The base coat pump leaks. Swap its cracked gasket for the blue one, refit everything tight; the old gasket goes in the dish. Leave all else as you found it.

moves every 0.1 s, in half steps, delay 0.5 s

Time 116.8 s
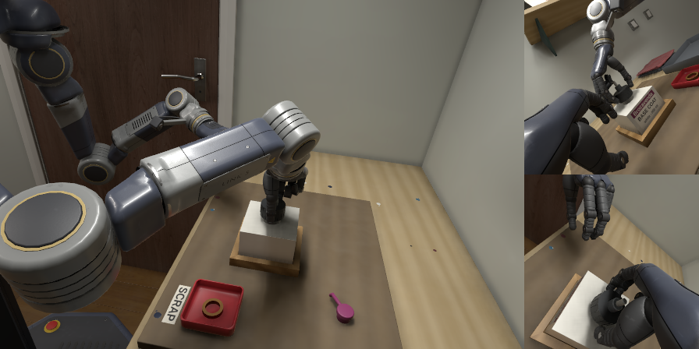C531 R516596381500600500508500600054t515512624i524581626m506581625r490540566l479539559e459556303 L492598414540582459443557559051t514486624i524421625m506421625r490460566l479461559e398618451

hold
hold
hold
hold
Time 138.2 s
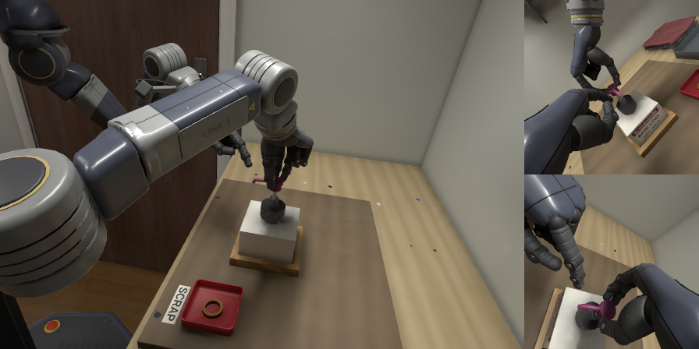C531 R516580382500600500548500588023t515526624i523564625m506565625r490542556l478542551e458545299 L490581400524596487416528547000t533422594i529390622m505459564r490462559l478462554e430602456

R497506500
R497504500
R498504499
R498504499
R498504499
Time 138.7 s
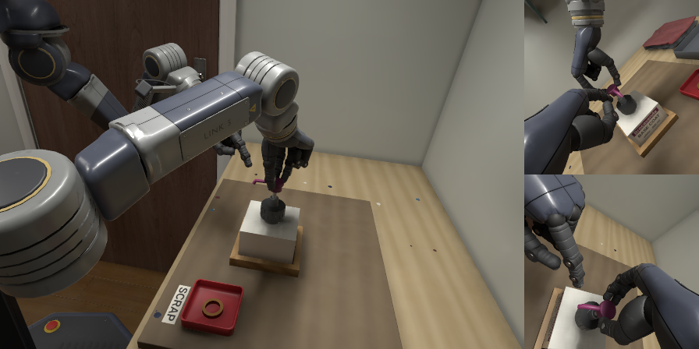C531 R516580382500600500548500588023t515526624i523564625m506565625r490542556l478542551e458545299 L490581400524596487416528547000t533422594i529390622m505459564r490462559l478462554e430602456

hold
hold
Rt502513497i500493498m499493498r500501500 L510502493
Rt502518495i499491497m499491497 L525504486
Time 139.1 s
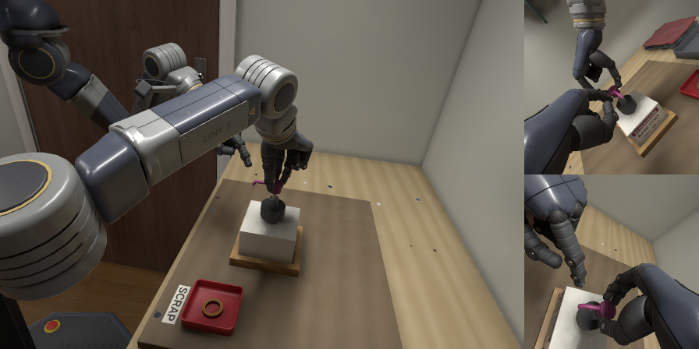C531 R516581382500600500548500588023t515526624i523564625m506565625r490542556l478542551e458546299 L490581400524596487416528547000t533422594i529390622m505459564r490462559l478462554e430602456

Rt502519495i499490497 L537506480
Rt502520494m500490496 L542508476
Rm500491497 L541508475
L533508479
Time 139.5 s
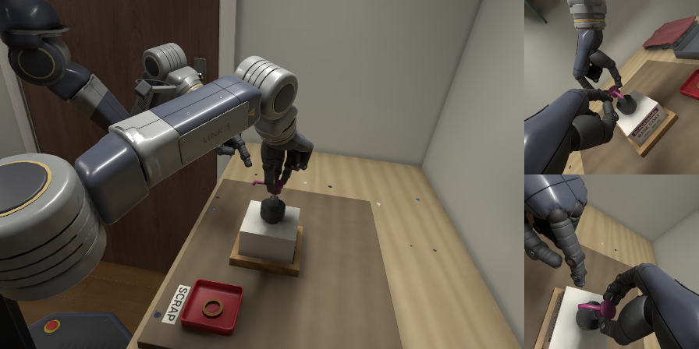C531 R516581382500600500548499588023t515526624i523564625m506565625r490542556l478542551e458546299 L491581400524596487416528547000t533422594i529390622m505459564r490462559l478462554e430602456

L521510488
R497504500 L509514494
R497506500 L500518500
R497508500 L495528504
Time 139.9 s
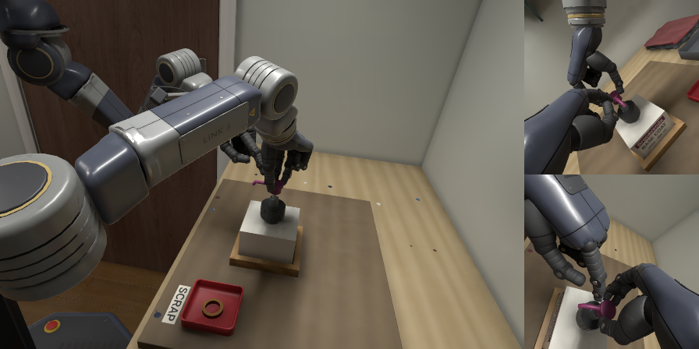C531 R516582382500600500548499588022t515527624i524563625m506564625r490543556l478542551e458546299 L499583395524596487416527547000t533422594i529390622m505459564r490462559l478462554e433600454

R497508500 L494536505
R498508499 L494542505
R500508500 L496546505i499505502
R500508500 L498548503i499510504
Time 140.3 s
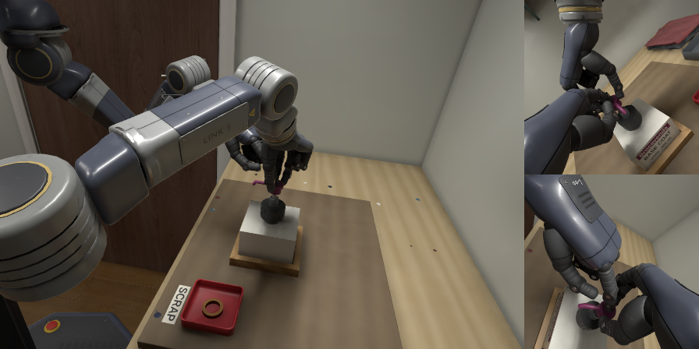C531 R516582382500600500548500588022t515527624i524563625m506564625r490543556l478542551e458546299 L504585393525596487416528547000t533422594i529390621m505459564r490462559l478462554e434599452

R500504500t504519495i498490497m500489496 L500542500i498513506
L501542498i497517508
L503540500i497520510
L503540500i497522510
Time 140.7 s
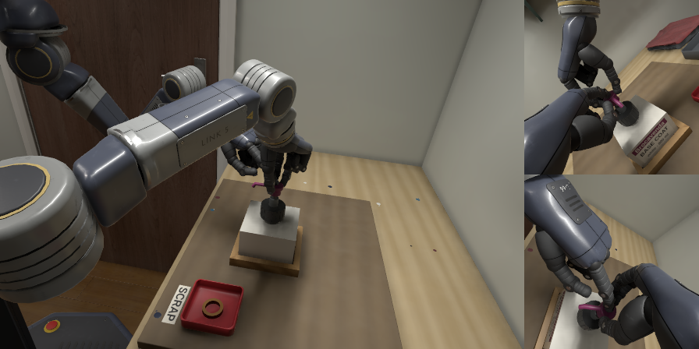C531 R516583382501600500548499588022t514527624i524563625m506565626r490543556l478542551e458547299 L502589394528595484417532546000t533422594i530380617m505459564r490462559l478462554e429604453

Rt504518495 L504538498510498517500i497524511
Li496529512
Rt504517495i498491497m500490496
Li495533512
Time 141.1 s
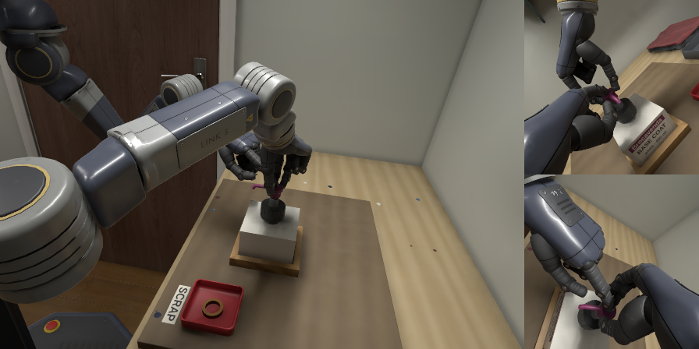C531 R516583382501600500548499588022t515527624i524563625m506565626r490543556l478542551e458548299 L502592394531594482418535546000t533422594i530375613m505459564r490462559l478462554e424607453

Rt503516496 L503536500
Rt503515496i499492498m499491497 L504524495i495534512
R498500499 L505510494i495536512
L505496494i495536510
R500500500t503514497m500492497 L504486495i496533508
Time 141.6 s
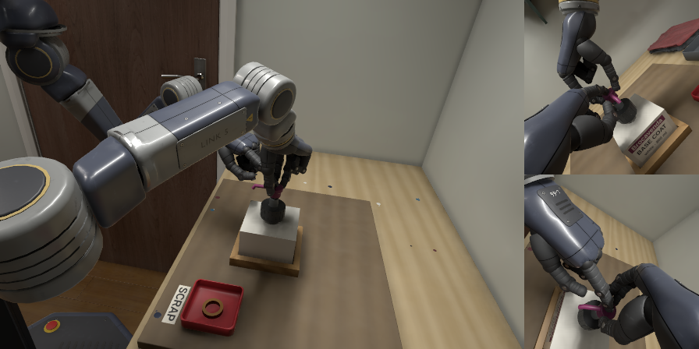C531 R516584382501600500548499588022t515527624i524563625m506565626r490543556l478542551e458548299 L502592394531593481419537545000t533422594i531376614m505459564r490462559l478462554e423607452

R498498499500500500500 L497480500i496529506e544466505
R498496499e498492496 L487476508i497524504
Rt502514496 L470478517i498520502
R498496499 L455478524i501498500
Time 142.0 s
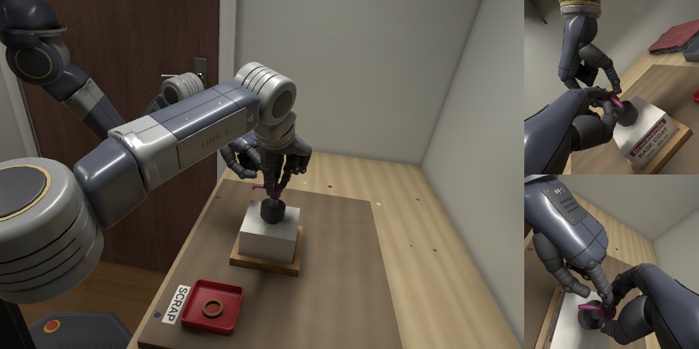C531 R516583382500600500548499588022t515527624i524563625m506565626r490543556l478542551e458548299 L503590393530594482418535545000t533422594i529383618m505459564r490462559l478462554e426606452

L443482530i502483498
L440488531i502483497
L460494520i502487497
Li502490497
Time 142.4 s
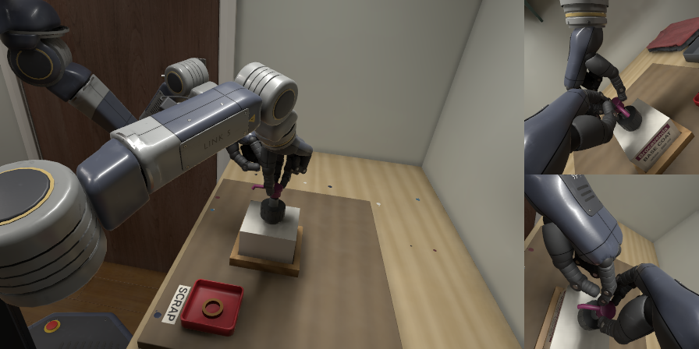C531 R516583382500600501548500588022t516526624i524563626m506564625r490543556l478542551e458547298 L503585393525596485416529546000t533422594i526412626m505459564r490462559l478462554e433600453

Li501492498
hold
Rt501511497i499494498m500495498 L494498501i500498499
R497496500t500504499i500498499m500498499 L483496510
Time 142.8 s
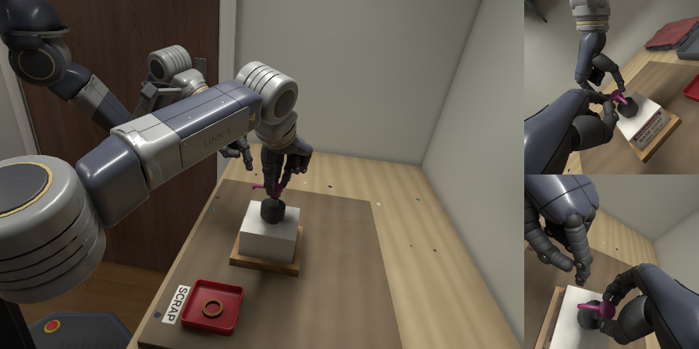C531 R516583382500600500548500588022t516526624i524563626m506564626r490543556l478542551e458546298 L492581399524596486416528546000t533422594i527401625m505459564r490462559l478462554e430602455

R497494500t500499500i500501500m500501500 L469494522
R497490500t500498500i500502500m500502500 L457490528
R497482500t500497500i500503500m500503500 L452490532
R497474500t500494500i500508500m500507500r500499501l500499501 L459492529
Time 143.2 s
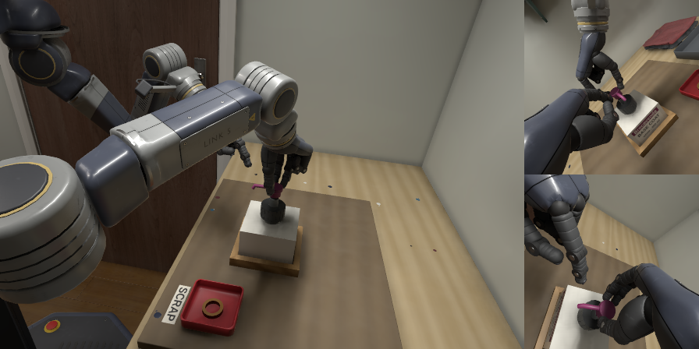C531 R516583382500600501548500588022t516526624i524563626m506564626r490543556l478542551e458546298 L490581400524596486416528546000t533422594i529391622m505459564r490462559l478462554e430602456

R497466498t500487500i500515500m500514500r500499502l501497503 L470494520
R493460492t499480500i499521500m500520500r500498506l501497504 L484496511
R487458483t499480500i499521500m500521500r500499504l501499505
R481458469t500488500
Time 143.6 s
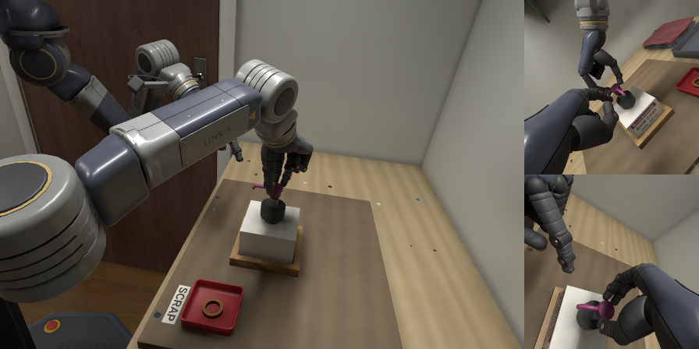C531 R516582382500600501548499588025t516525624i524565626m506566626r490543556l478542551e458546298 L484580404524596486416528546000t533422594i529390621m505459564r490462559l478462554e427603457

R475464457t500495500m500506499r500498503l500500502e479486465
R475470457r500498503l500500502e479484467
R477476463r500499503
R483482475l501500502
